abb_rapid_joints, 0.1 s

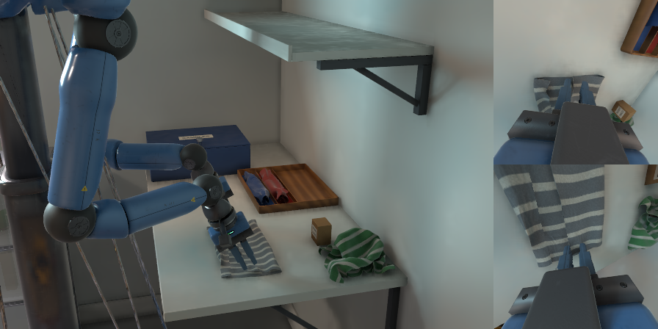R joints -20 -24 115 -11 -69 -63, 367 -152 33, 42 -4 -91, 90 -7 43, 17. L joints -30 -18 111 -11 -71 117, 385 87 32, 42 -3 -90, 90 -7 43, 20. Torso joints 746. Base. Camera 38 -1222 709, 28 90 -35, 95 -30 -1
T_ROB_R: MoveAbsJ [-20.4,-23.9,115.3,-11.2,-68.8,-63.3], vmax, fine, tool0;
T_ROB_R: g_MoveTo 16.8;
T_ROB_L: MoveAbsJ [-30.0,-17.9,111.0,-11.3,-70.6,117.3], vmax, fine, tool0;
T_ROB_L: g_MoveTo 19.6;
Set_torso [746.4];
Set_base [0.0,0.0,0.0];

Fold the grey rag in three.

T_ROB_R: MoveAbsJ [-19.2,-22.3,117.8,-7.9,-77.9,-66.1], vmax, fine, tool0;
T_ROB_R: g_MoveTo 21.8;
T_ROB_L: MoveAbsJ [-28.7,-16.0,113.1,-8.1,-79.5,114.7], vmax, fine, tool0;
Set_base [0.0,-0.1,0.0];
